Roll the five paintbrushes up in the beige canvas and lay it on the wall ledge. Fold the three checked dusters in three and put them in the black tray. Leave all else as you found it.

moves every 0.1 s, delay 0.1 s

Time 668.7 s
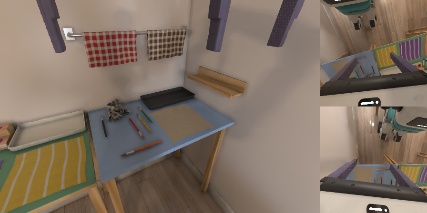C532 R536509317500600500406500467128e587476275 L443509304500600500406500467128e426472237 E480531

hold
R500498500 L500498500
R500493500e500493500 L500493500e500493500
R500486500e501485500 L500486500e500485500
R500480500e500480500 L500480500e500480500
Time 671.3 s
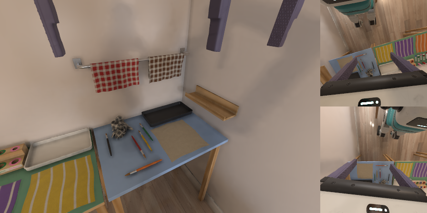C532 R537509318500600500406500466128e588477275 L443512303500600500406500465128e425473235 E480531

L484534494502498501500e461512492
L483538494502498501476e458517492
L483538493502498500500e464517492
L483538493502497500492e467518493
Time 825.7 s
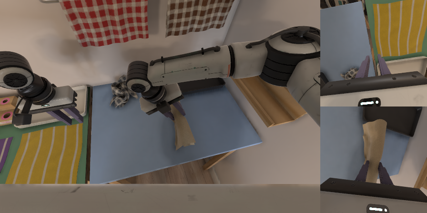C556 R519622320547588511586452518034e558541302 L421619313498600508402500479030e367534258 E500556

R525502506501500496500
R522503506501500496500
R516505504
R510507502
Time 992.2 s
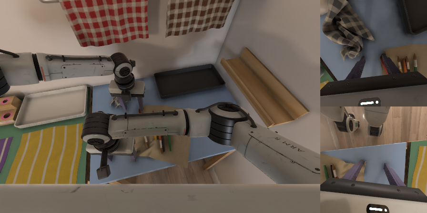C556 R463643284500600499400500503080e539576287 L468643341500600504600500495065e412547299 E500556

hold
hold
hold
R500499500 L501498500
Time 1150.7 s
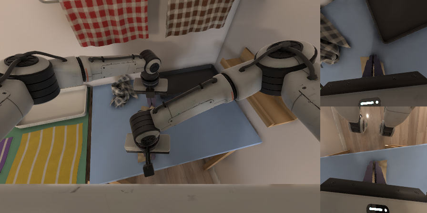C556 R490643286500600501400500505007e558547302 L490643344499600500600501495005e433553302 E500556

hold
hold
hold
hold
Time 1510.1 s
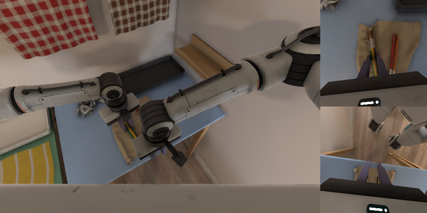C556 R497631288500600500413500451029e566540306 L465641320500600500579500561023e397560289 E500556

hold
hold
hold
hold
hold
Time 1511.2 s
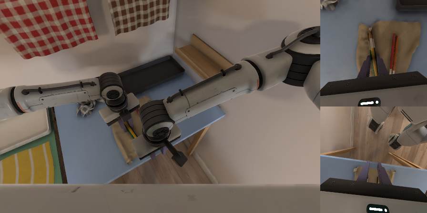C556 R497631288500600500413500451029e566540306 L465641320500600500579500561023e397560289 E500556

hold
hold
hold
hold
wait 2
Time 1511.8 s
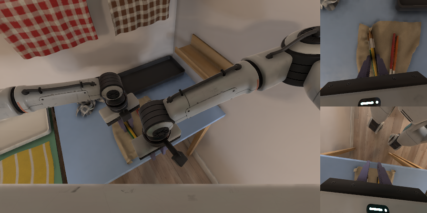C556 R497631288500600500413500451029e566540306 L465641320500600500579500561023e397560289 E500556

hold
hold
hold
hold
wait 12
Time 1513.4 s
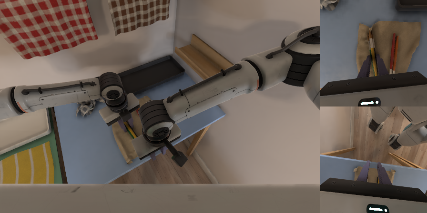C556 R497631288500600500413500451029e566540306 L465641320500600500579500561023e397560289 E500556

hold
hold
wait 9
L500500499
hold
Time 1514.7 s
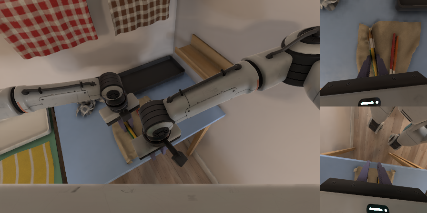C556 R497631288500600500413500451029e566540306 L465641320500600500579500561023e397560289 E500556

L501499499
L501498499
L502497498
L501497498
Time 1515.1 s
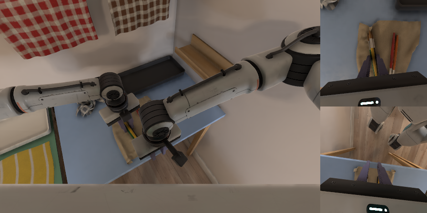C556 R497631288500600500413500451029e566540306 L465641319500600500579500561023e397560289 E500556

L501496499
L501496499
L501496499
L501496499
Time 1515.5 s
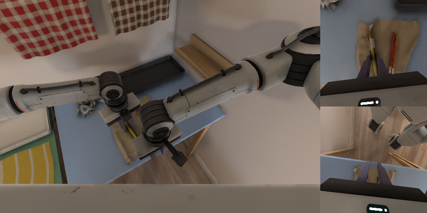C556 R497631288500600500413500451029e566540306 L465639318500600500579500561023e397560289 E500556

L501497499
hold
hold
hold
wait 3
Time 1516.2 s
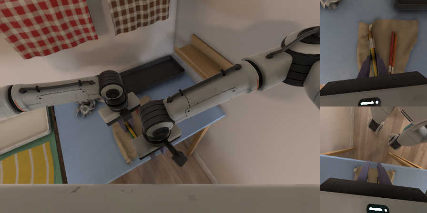C556 R497631288500600500413500451029e566540306 L466638318500600500579500561023e397559289 E500556

hold
hold
hold
hold
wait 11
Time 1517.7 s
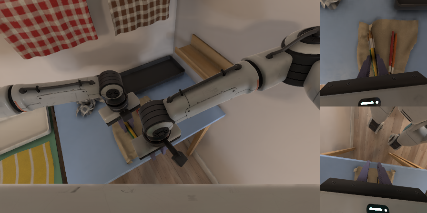C556 R497631288500600500413500451029e566540306 L466638318500600500579500561023e397559289 E500556

hold
hold
hold
hold
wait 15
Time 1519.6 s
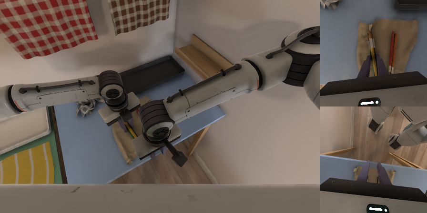C556 R497631288500600500413500451029e566540306 L466638318500600500579500561023e397559289 E500556

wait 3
L501499501
L502499501500501500500
L504498502500502500500
L505498503500503500500
L506498503500504499500
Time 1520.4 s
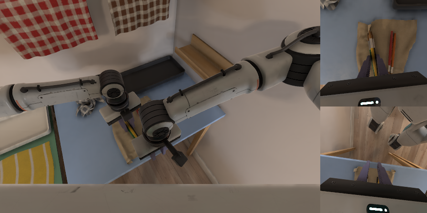C556 R497631288500600500413500451029e566540306 L467638318500600500580500560023e398559290 E500556

L506498503500504499500
L507499504500504500500
L507500504500504500500
L506502503500503500500
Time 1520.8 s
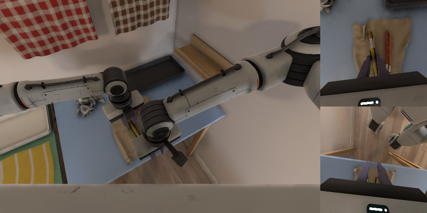C556 R497631288500600500413500451029e566540306 L470637320500600500583500555023e401559291 E500556

L505502503500503500500
L505502503500503500500
L505503502500502500500
L503504502
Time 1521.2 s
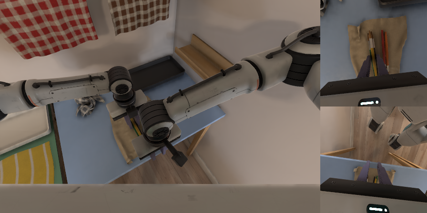C556 R497631288500600500413500451029e566540306 L472638321500600500586500551023e403559293 E500556

L502504501500501500500
L501503500
L500504500
L500504500
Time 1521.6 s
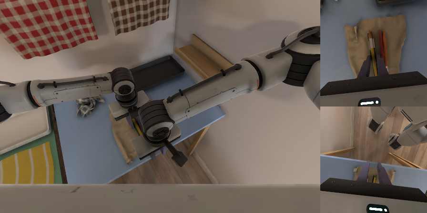C556 R497631288500600500413500451029e566540306 L473639322500600500587500550023e405560293 E500556

L500503500
L500502500
hold
hold
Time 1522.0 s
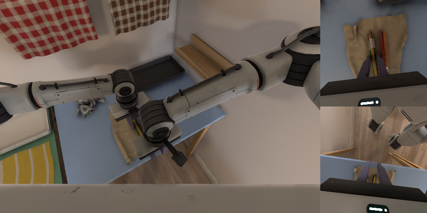C556 R497631288500600500413500451029e566540306 L473641322500600500587500550023e405561293 E500556

hold
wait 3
L499500501501500500490
hold
hold
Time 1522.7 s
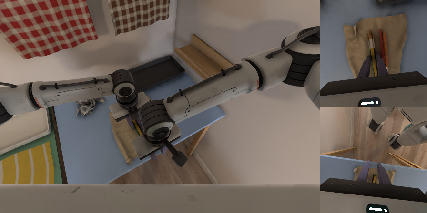C556 R497631288500600500413500451029e566540306 L473641322500600500587500550023e405561293 E500556

hold
hold
hold
hold
hold
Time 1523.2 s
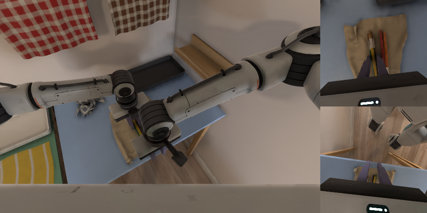C556 R497631288500600500413500451029e566540306 L473641322500600501587500550022e405561293 E500556

hold
hold
hold
hold
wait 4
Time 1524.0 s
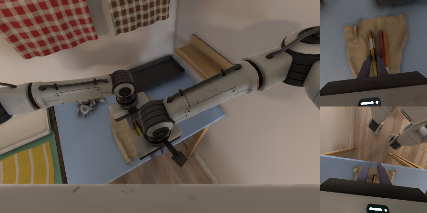C556 R497631288500600500413500451029e566540306 L473641322500600501587500550022e405561293 E500556

hold
hold
hold
hold
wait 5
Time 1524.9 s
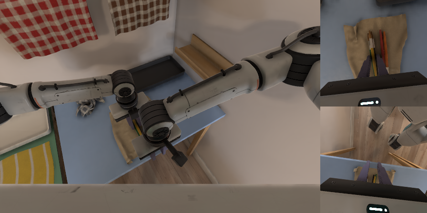C556 R497631288500600500413500451029e566540306 L473641322500600501587500550022e405561293 E500556

hold
hold
hold
hold
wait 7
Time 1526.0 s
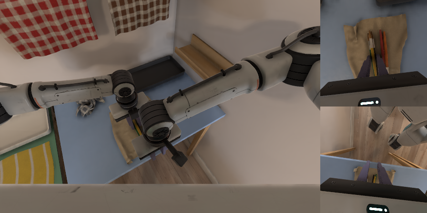C556 R497631288500600500413500451029e566540306 L473641322500600501587500550022e405561293 E500556

hold
hold
hold
hold
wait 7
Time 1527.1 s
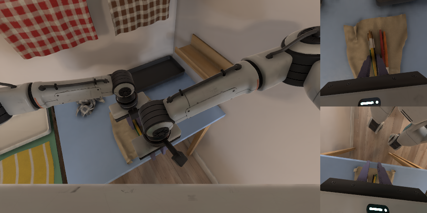C556 R497631288500600500413500451029e566540306 L473641322500600501587500550022e405561293 E500556

hold
hold
hold
L500500500500500500510
L500500500500500500505
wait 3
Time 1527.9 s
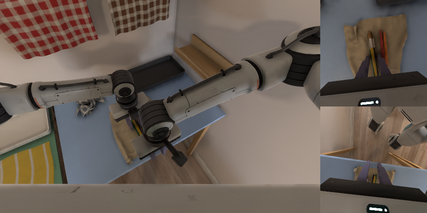C556 R497631288500600500413500451029e566540306 L473641322500600501587500550027e405561293 E500556

hold
hold
hold
hold
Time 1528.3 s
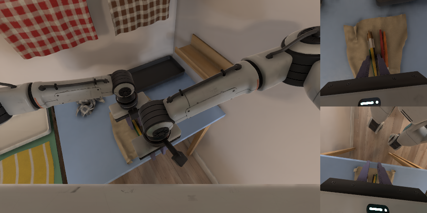C556 R497631288500600500413500451029e566540306 L473641322500600501587500550027e405561293 E500556

hold
L500499500
L500498500
L500495500
L500493500
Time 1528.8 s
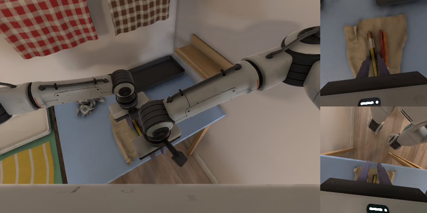C556 R497631288500600500413500451029e566540306 L473641322500600501587500550027e404561293 E500556

L500492500
L500491499
L500491499
L500491500
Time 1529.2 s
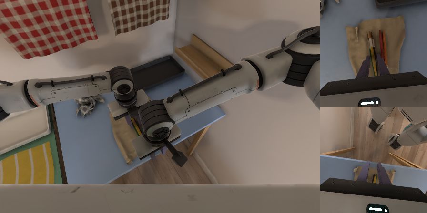C556 R497631288500600500413500451029e566540306 L473637322500600501587500550027e404559293 E500556

R500500502 L499491501
R501500505 L496492502499500500497
R503500509 L491495504
R504500512 L487497506500500500500
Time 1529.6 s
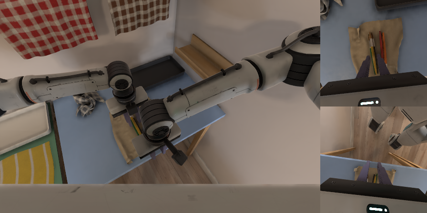C556 R497631289500600500413500451029e566540306 L472633322500600500587500550027e403557293 E500556

R505500515 L484498507
R505500517 L482498508e489494495
R506500518 L481499509e489493495
R506500518 L482499508500500500496
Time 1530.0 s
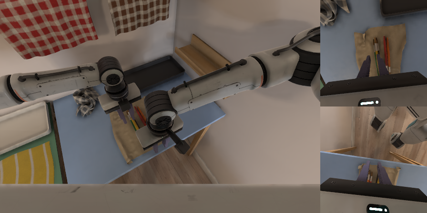C556 R500631295500600500413500451029e570539305 L465632325500600500587500550024e399556291 E500556

R505500518 L482499508500501500500
R504501519501501500504 L481500509500502500493
R502502519501501499500 L482501509501503500500
R501502519501501498507e495498501 L483502508501504501495
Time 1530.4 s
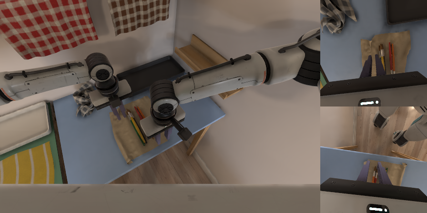C556 R502631303500600501413500451029e573539305 L457632329500600500588500548013e394554289 E500556

R499503519501502498500e494498501 L483502508501506501500
R498503519501502498504e493500501 L483503509501507501494
R498503517501502499500e493501501 L485503508501506501500
R499503515501502499500 L488502506501505501500
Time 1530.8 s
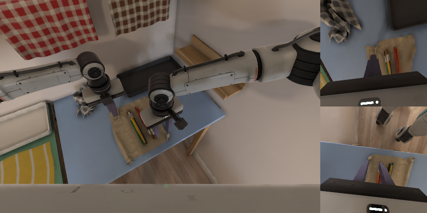C556 R502633312503600501412503453040e570539305 L449634333499600502591500541000e391553287 E500556

R499502511 L491501505501503500500
R499501506 L494501503500502500500
R500500503
hold
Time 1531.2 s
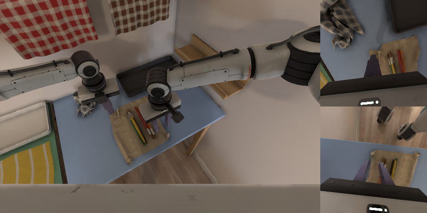C556 R501633317504600502411505455040e568539306 L445634335499600502593500536000e389552286 E500556

hold
hold
R500501500 L500502500
R500503500 L500503500
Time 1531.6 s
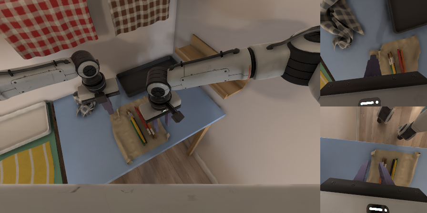C556 R501633317504600502411505455040e568539305 L445634335499600502594500535000e390552286 E500556

R500506500 L499505500
R500508500 L499507500
R501510500500501501500 L499510500
R501511500 L499510500
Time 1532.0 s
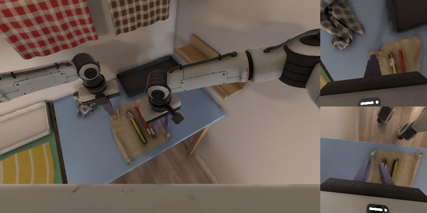C556 R501636317504600502411504455040e568541305 L445636335499600502594500535000e390553286 E500556

R500510501499500501500 L499510499
R500508501 L499509499
R500506500500500501500 L499506500
R500504500 L499503501
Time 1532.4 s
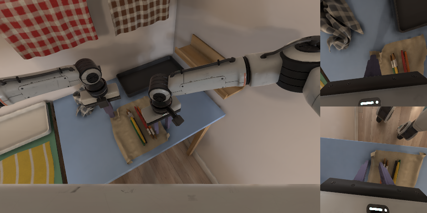C556 R501640317503600501411503455040e568544305 L445641335499600502594500535000e390555285 E500556

hold
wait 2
R500501500
R500502500
hold
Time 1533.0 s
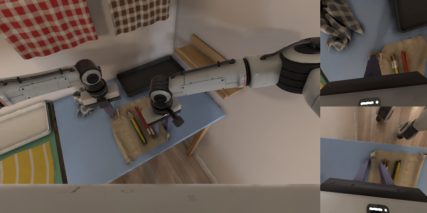C556 R501641317502600501411502455040e568544305 L444641335499600502594500535000e390556285 E500556

R500501500
R500502500
R500502500
R500501500
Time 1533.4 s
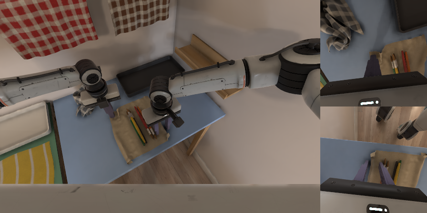C556 R501642317502600501411502455040e568545305 L444641335499600502594500535000e390556285 E500556

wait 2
R500502500
L500501500
L500502500
R501503500 L500503500
L500503500
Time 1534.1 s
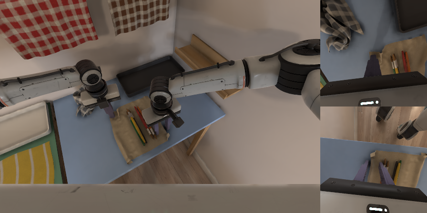C555 R501642317502600501411502455040e568545305 L444641335499600502594500535000e390556285 E500556

L500503500
L499502499
L497503498500498500500
L495503498500497500500
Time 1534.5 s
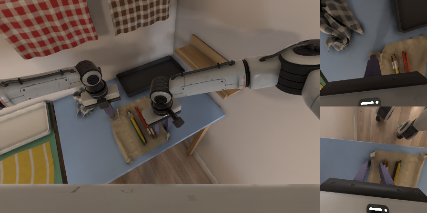C555 R501642317501600501411502455040e568545305 L444642335499600503593500536000e390556285 E500556

L493503497500496500500
L493503496500496500500
L494502496500497500500
L494502496500497500500
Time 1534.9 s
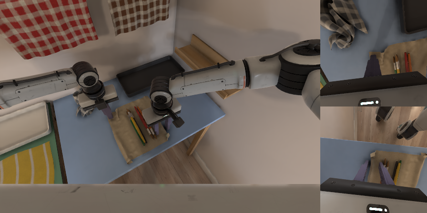C555 R501642317501600501411502455040e569545305 L442642334499600503591500541000e388556284 E500556

L494502497500496500500
L494502497499496500500
L495502497499497500500
L494502497500497500500
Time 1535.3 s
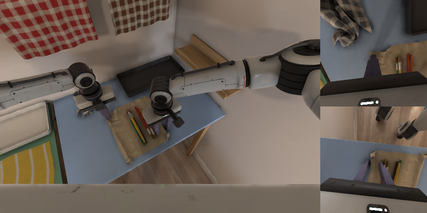C555 R501642317501600501411502455040e569545305 L440642333499600503589500546000e387556282 E500556

L494502496500496500500
L494502496500496500500
L495502496500497500500
L495502496500497500500
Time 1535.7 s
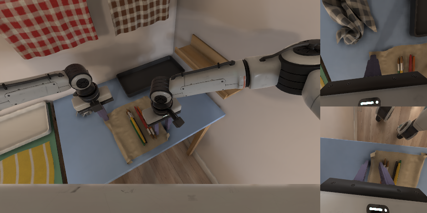C555 R501642317501600501411502455040e569545305 L437642332499600503586499550000e385555280 E500556

L495502496500497500500
L496502497499497500500
hold
hold
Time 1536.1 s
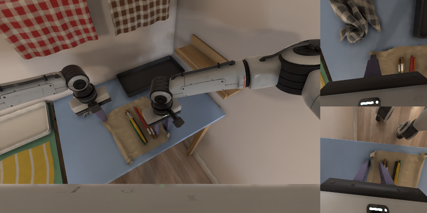C555 R501642317501600501411502455040e569545305 L436642330499600503584499554000e383555279 E500556

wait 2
L499500500
L500498500
R501502500 L502492501
L504487502
R501501500 L506486504
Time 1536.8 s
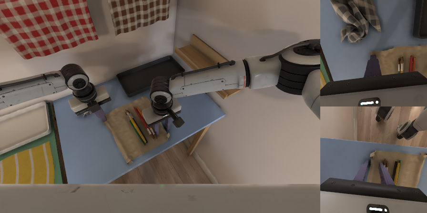C555 R501642317501600501411502455040e569545305 L436640330499600502584499554000e383555279 E500556

L510486506501500501510
R500500500 L516489508501501501509
L521492510500501500515
L524495512500501500500
